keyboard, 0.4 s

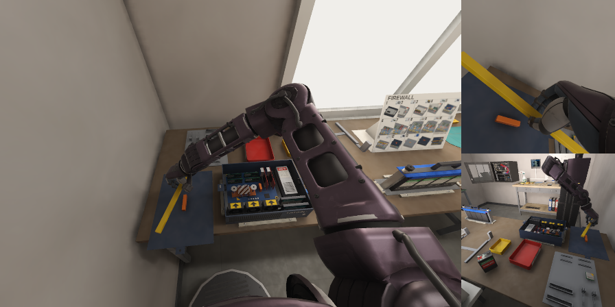R -187 514 302, 1 100 0, -97 0 25, 12, tips 13 27 104, 20 51 105, 6 51 105, -9 35 47, -18 35 43. Base. Head -12 48. Camera 657, 0 74 67, 100 0 0

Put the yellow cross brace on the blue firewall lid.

> a56 f42 s8 q12 x12
